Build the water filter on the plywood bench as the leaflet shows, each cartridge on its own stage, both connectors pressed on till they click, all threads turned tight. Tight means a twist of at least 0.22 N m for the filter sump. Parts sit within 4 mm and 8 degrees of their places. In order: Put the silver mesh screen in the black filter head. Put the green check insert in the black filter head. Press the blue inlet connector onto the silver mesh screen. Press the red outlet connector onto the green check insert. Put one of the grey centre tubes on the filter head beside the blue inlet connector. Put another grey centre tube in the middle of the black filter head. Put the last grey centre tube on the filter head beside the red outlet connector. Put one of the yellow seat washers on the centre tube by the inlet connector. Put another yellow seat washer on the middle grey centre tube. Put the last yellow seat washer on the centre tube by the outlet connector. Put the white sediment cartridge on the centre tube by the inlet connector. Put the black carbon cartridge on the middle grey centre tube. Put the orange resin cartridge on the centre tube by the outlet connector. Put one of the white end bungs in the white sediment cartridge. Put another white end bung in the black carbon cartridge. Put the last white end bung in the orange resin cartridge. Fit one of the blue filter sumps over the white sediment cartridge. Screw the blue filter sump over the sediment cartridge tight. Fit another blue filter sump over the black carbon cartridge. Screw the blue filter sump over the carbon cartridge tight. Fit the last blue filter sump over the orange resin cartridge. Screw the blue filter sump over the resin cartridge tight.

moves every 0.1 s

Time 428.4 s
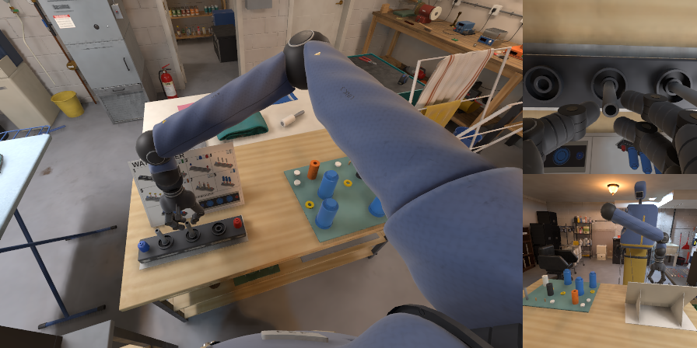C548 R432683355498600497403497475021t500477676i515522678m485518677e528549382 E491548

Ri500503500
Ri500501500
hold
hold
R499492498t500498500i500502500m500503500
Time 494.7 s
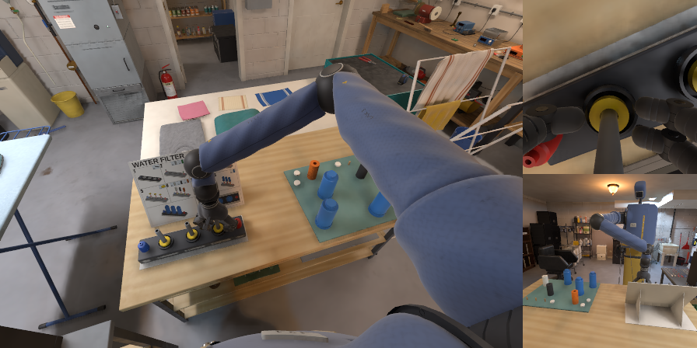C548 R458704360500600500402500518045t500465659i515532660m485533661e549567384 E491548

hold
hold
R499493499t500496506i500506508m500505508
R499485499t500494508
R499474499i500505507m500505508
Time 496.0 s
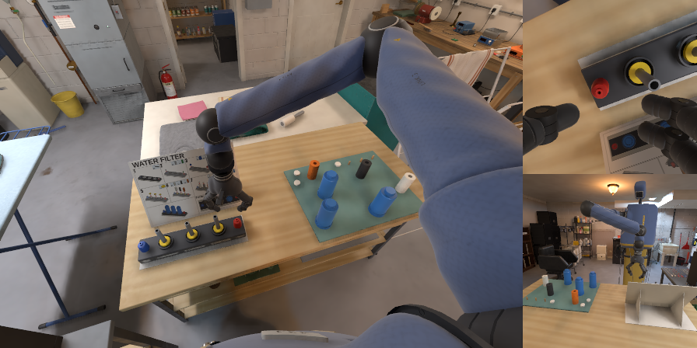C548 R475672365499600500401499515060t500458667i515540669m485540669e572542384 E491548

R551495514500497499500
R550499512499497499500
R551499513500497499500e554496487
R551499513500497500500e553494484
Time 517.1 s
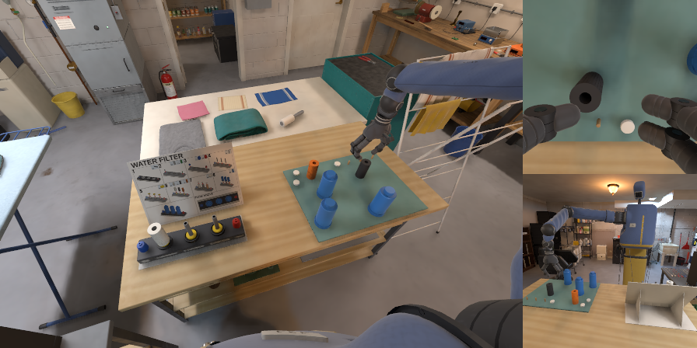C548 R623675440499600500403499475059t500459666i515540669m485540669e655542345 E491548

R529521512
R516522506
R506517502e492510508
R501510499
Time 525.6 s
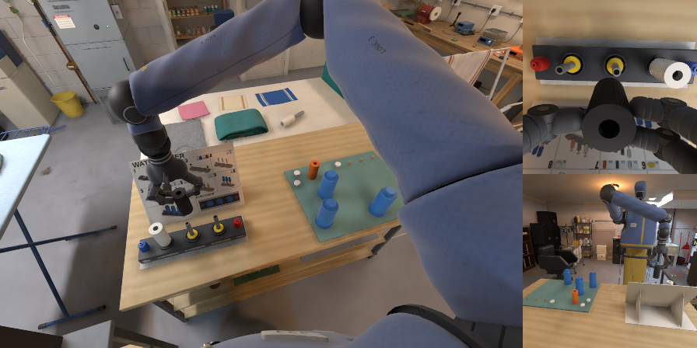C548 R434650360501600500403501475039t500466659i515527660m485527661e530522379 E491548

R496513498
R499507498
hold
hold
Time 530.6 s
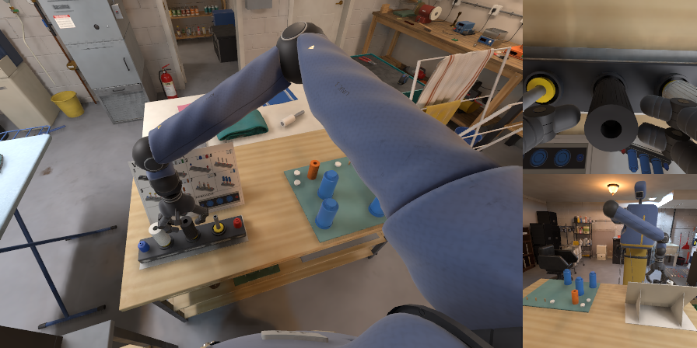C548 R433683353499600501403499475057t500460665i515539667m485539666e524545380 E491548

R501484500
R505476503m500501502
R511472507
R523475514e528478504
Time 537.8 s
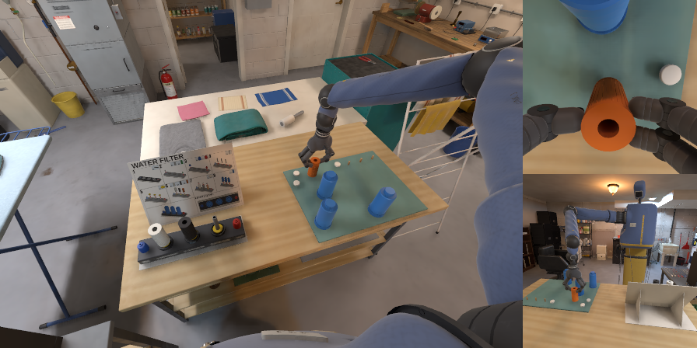C548 R565692440499600501403499475038t500466659i515526660m485527660e625546367 E491548

R477462484
R469466478
R463470475
R459477473e487490506
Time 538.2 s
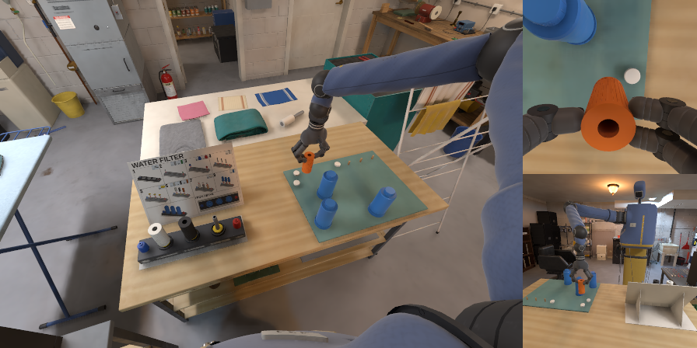C548 R555676433499600501403500475038t500466659i515526660m485527660e625538367 E491548

R458482471e483492508
R456484471e483493508
R457485471
R457485471
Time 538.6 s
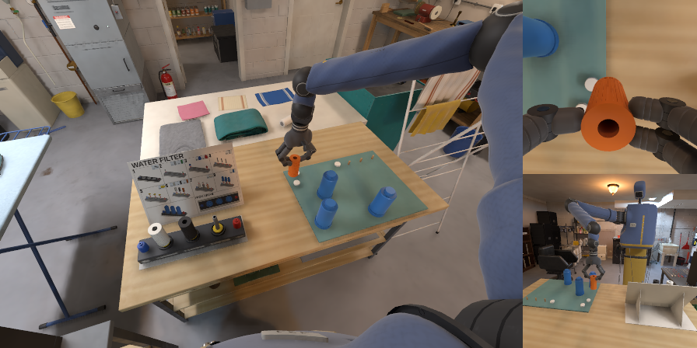C548 R534668420500600501403500475038t500466659i515526660m485527660e619534370 E491548

R458485470
R457485470e476496510
R458486471e474495510
R456485471e472495510
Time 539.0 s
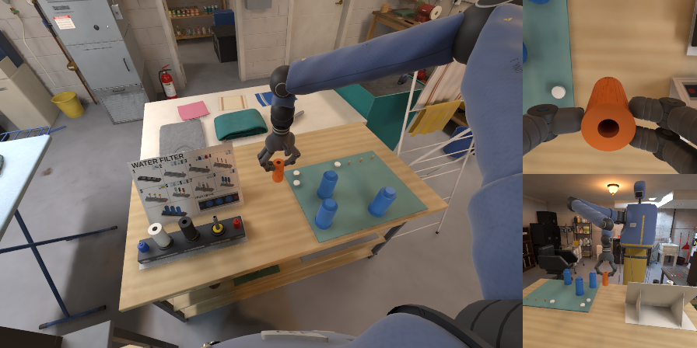C548 R518663408500600501403500475038t500466659i515526660m485527660e609531374 E491548

R458485471e473496509
R458485471e472496509
R457485471e470496509
R457485471e469495508
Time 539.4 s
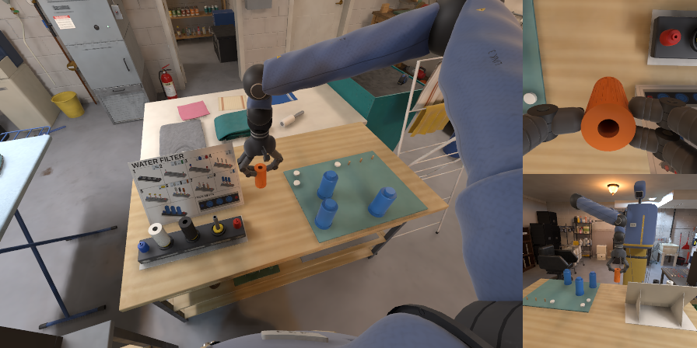C548 R498657394500600501403500475038t500466659i515526660m485527660e596528378 E491548

R457485470e466497508
R458486471e466496507
R457486471e464495506
R457486470e463496505
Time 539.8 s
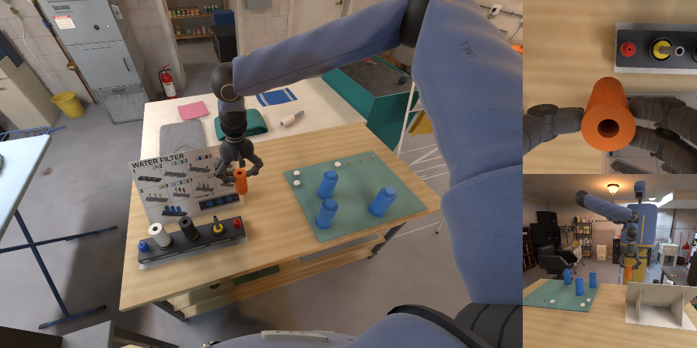C548 R479651382500600501403500475038t500466659i515526660m485527660e579525381 E491548

R457487470e458485502
R460493472e455479499
R462500474e459491500
R471509480e470508502
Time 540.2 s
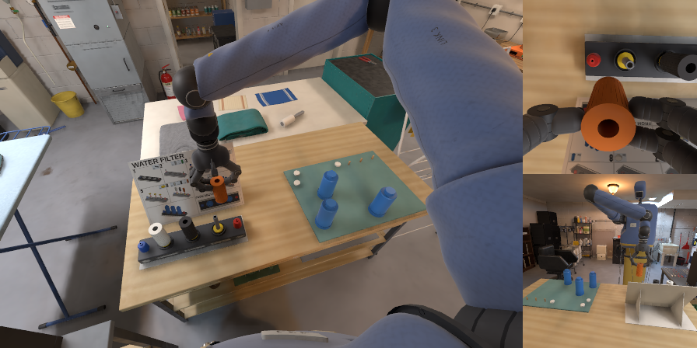C548 R462648370500600501403500475038t500466659i515526660m485527660e560519381 E491548

R481516487
R491517493
R497512496
R499506498
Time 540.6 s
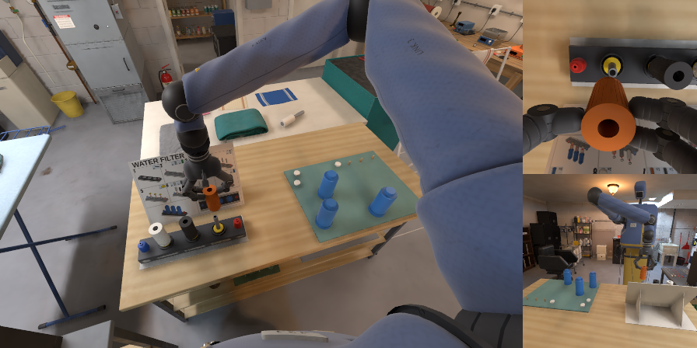C548 R457654366500600500403500475038t500466659i515526660m485527660e554524382 E491548

hold
hold
hold
hold
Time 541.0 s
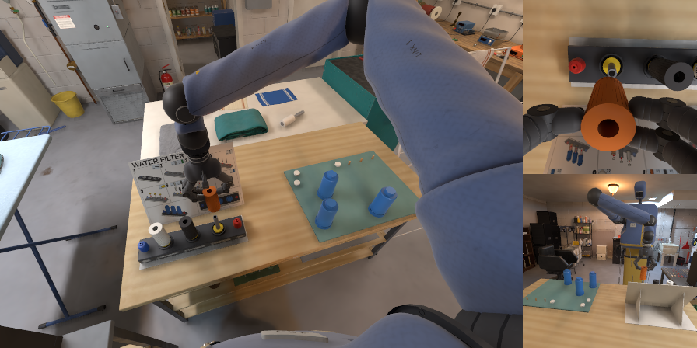C548 R457656366500600500403500475038t500466659i515526660m485527660e554525382 E491548

R500503494
R500507489
R500508485501500501500
R500507485
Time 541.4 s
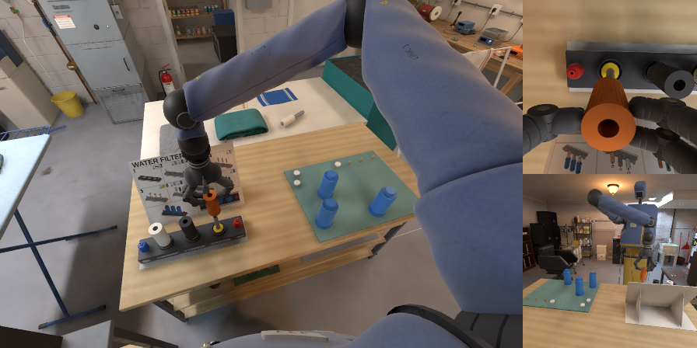C548 R457658363499600500403500475038t500466659i515526660m485527660e553527383 E491548

R500508489501500501500
R499508494
R499507498e499506501
R499506499e497503500
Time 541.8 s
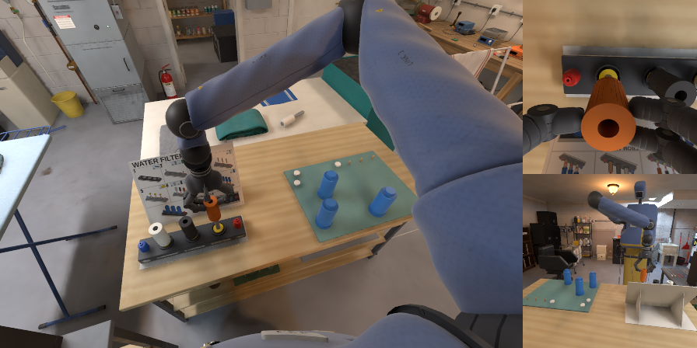C548 R457663360498600501403499475038t500466659i515526660m485527660e553530383 E491548

R499506499
R499508499
R499514499
R499522499
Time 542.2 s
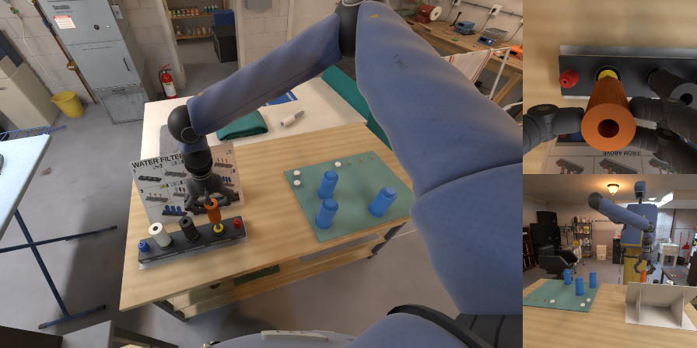C548 R457667360498600501403499475038t500466659i515526660m485527660e552533384 E491548

R499527498
R499527499
R499524498e496518501
R499520499e497514501
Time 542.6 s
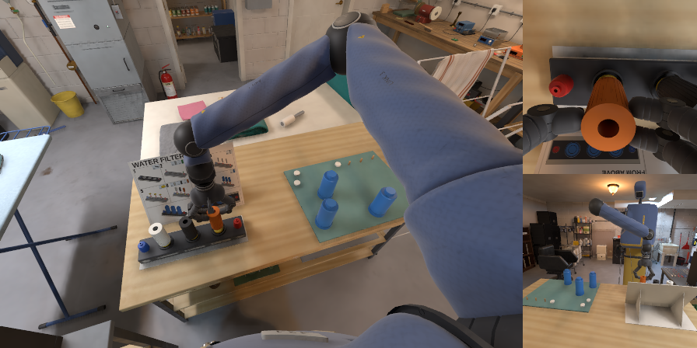C548 R457680360498600501403499475038t500466659i515526660m485527660e550542384 E491548

R499513499e497511500
R499507498
R500503498
hold
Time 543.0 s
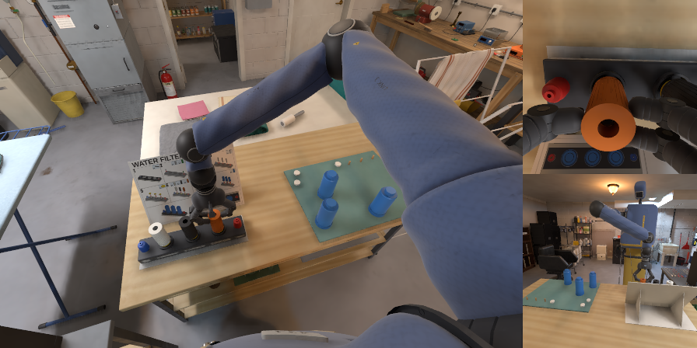C548 R457684360498600501403499475038t500466659i515526660m485527660e549545385 E491548

hold
hold
Rt500503499i500498499m500497499
Rt500500501i500499500m500499500
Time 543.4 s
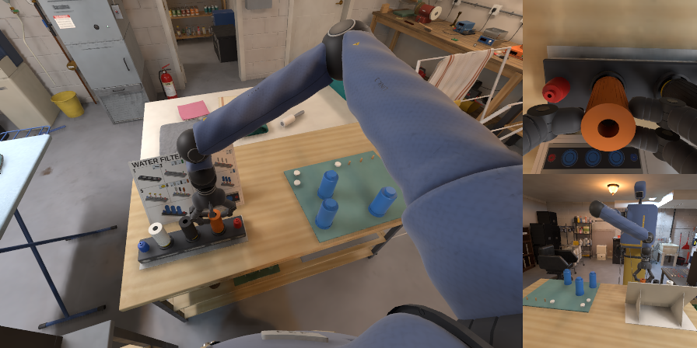C548 R457684360498600501403498475038t500466659i515526660m485527660e549545385 E491548

Rt500498500i500502500m500502500
Rt500497500i500503500m500503500
Rt500496500i500504500m500504500
Rt500495504i500510504m500509504
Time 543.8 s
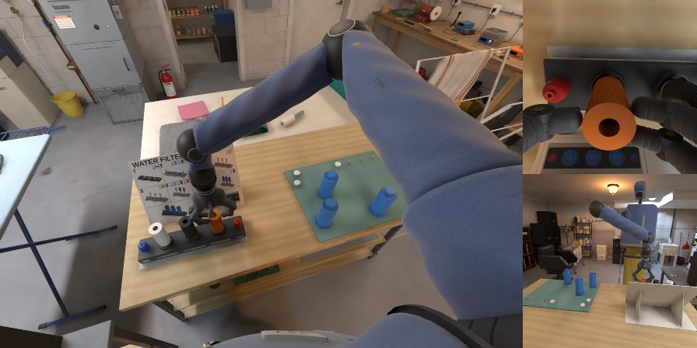C548 R457684360498600501403498475046t500462659i515530661m485531661e549545385 E491548

Rt500498504i500510506m500509506
hold
Ri500503502
hold
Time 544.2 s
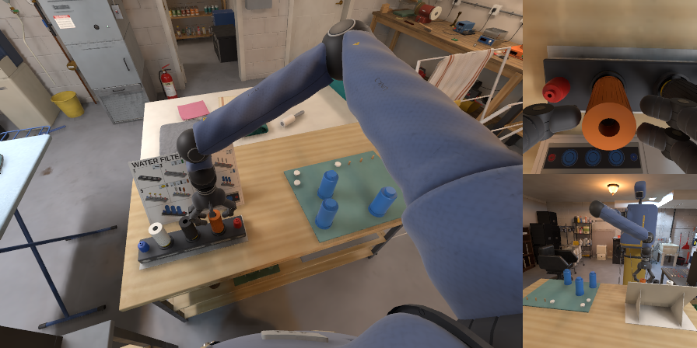C548 R457684360498600501403498475056t500461663i515538666m485539666e549545385 E491548

hold
hold
R499492499
R500485499
R504478502
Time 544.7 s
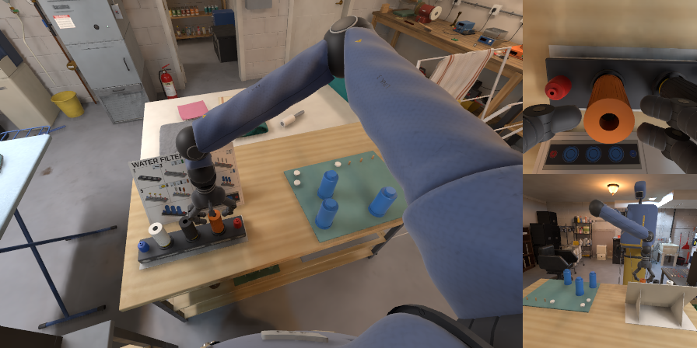C548 R457682360498600502403498475056t500461663i515538666m485539666e550543384 E491548

R509474506
R519477513e525482499
R528485520e533485499
R536494526e539493498
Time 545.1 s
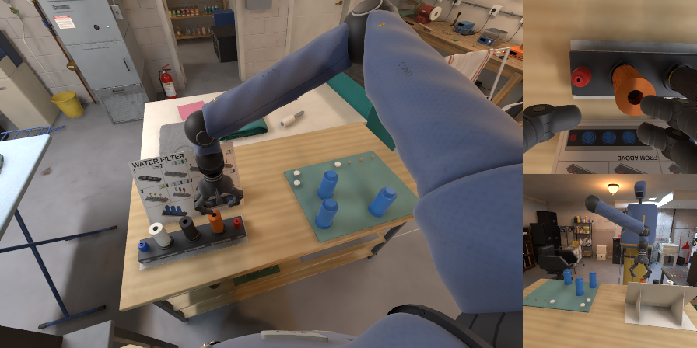C548 R466673366498600502403498475056t500461663i515539666m485539666e561536384 E491548

R539500530e542498497
R541504531499500499500e541500496
R541505531
R540506529
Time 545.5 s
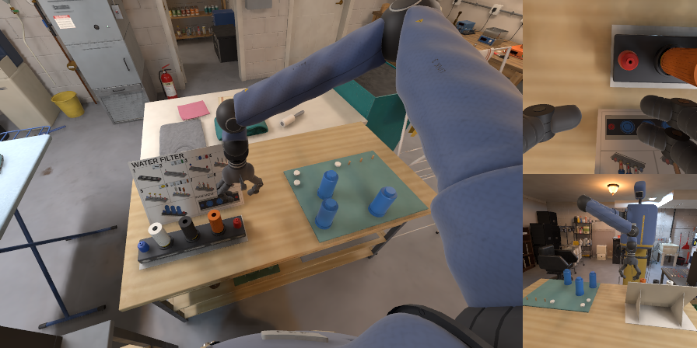C548 R483673380498600500403498475056t500461663i515539666m485539666e578534382 E491548

R541507529
R541506529e534503493
R541506529e532499492
R541506531
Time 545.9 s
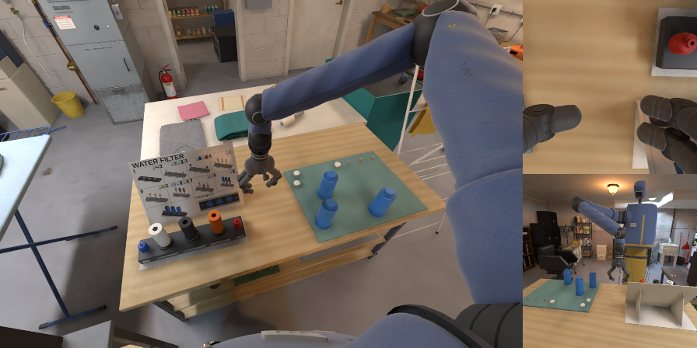C548 R499677392498600500403499475056t500461663i515539666m485539666e594535379 E491548

R541506530
R541505530e525504492
R540506529500500499500e521503493
R540507530e520505493
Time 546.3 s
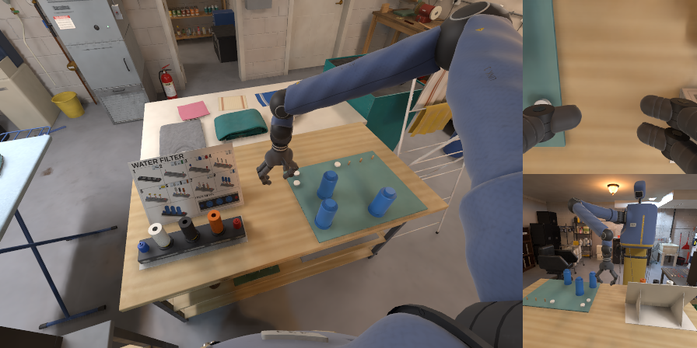C548 R520681408499600500403499475056t500461663i515539666m485539666e606536375 E491548

R540508529e519507493
R540511529e523517492
R538517527e521527493
R533525522
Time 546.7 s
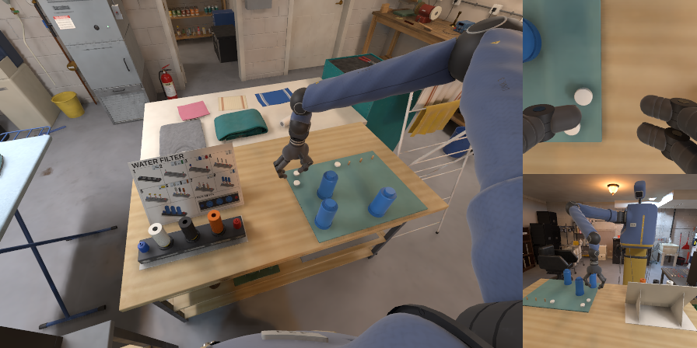C548 R536686420499600500403499475056t500461663i515539666m485539666e616542372 E491548

R525530518
R514528511501500499500
R505522504
R501513500
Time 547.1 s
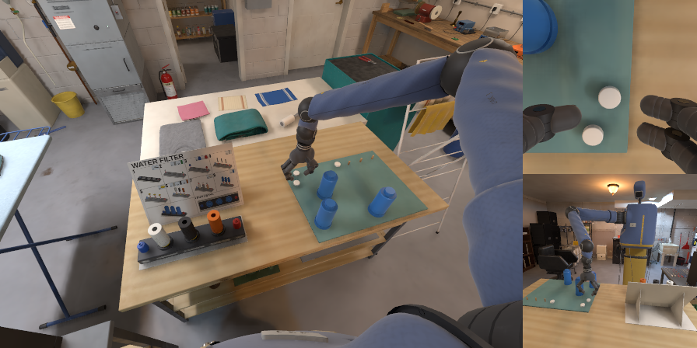C548 R545700427499600499403499475056t500461663i515539666m485539666e616550372 E491548

R500507499
hold
hold
hold
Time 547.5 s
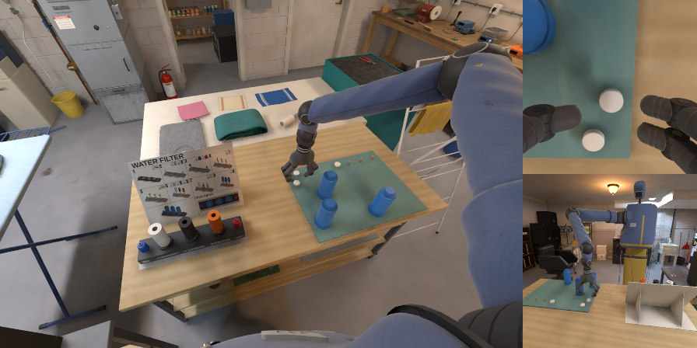C548 R546702427500600500403500475056t500461663i515539666m485539666e616552372 E491548

hold
hold
R498499499
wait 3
R499501498t500506496i500495494m500495494
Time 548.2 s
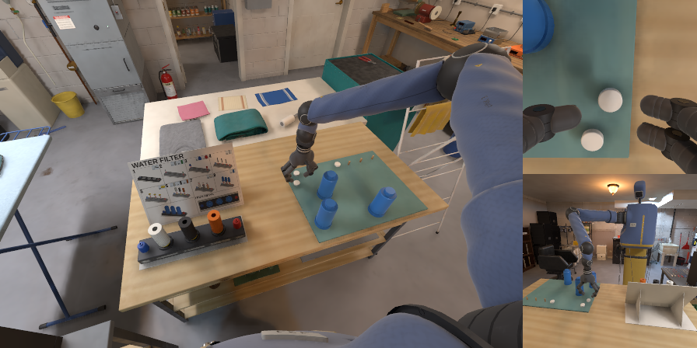C548 R545702427500600500403500475056t500461663i515539666m485539666e616552372 E491548

R499504498
R499507499t500504496i500496495m500496495
R499510499i500496498m500496498e494509503
R500512499t500499499e494510503
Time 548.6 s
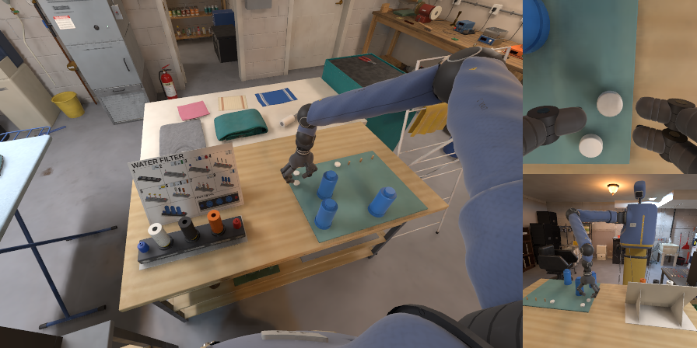C548 R545705427500600500403500475045t500467659i515533660m485533661e615554373 E491548

R500513499t500499500i500497500m500497500e495511502
R499511499t500501500e495511502
R499508499t500503500e495509502
R499506498t500501500i500499500m500498500e497508501
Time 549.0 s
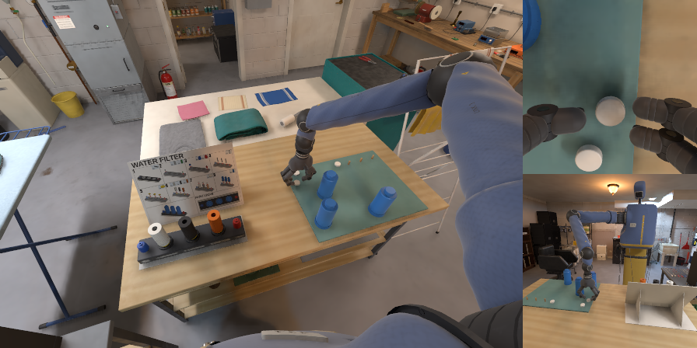C548 R545710427500600500403500475042t500466658i515530660m485530660e613557373 E491548

R499504498t500502500i500500501m500499500e497506501
R500503499i500501500m500500499
R500501499i500501500m500501500
R499501498
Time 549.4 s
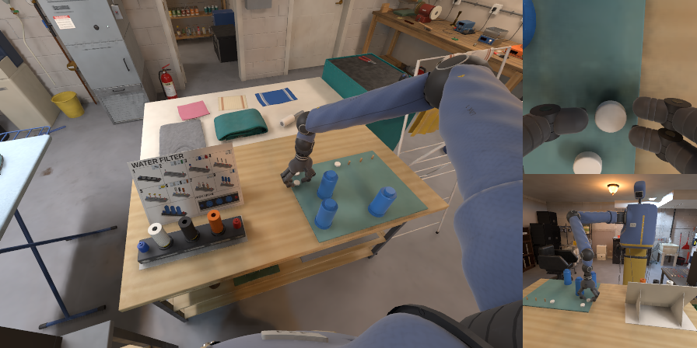C548 R545713427500600500403500475039t500468658i515530660m485529660e613558374 E491548

R499499499
hold
Ri500499500
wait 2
R500498499
hold
